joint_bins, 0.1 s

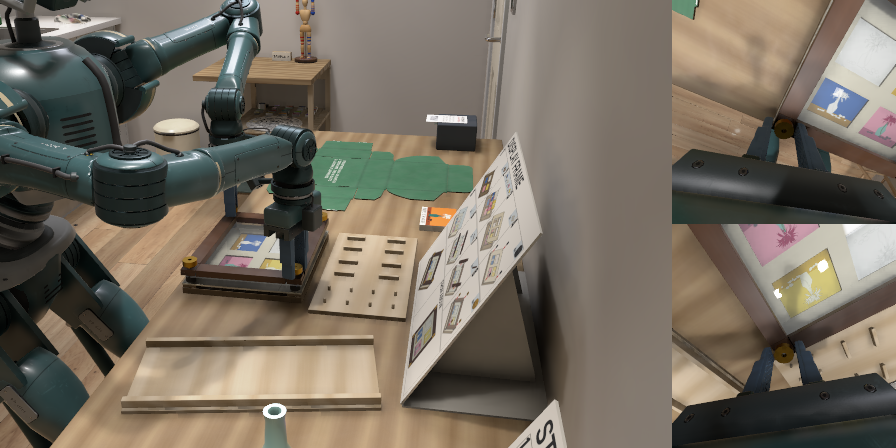R joints 88 22 -93 88 -92 86 -97, 482 -61 63, 0 0 -100, 29 96 0, 31. L joints 116 47 -126 138 -90 66 97, 298 173 64, 0 0 -100, 21 -98 0, 31. Torso joints 330. Base. Camera 723 -1060 588, -16 90 -40, 99 17 0

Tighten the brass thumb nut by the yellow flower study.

128 128 128 128 128 128 86 72 128 127 127 128 127 127 171 73 129 128 128 128
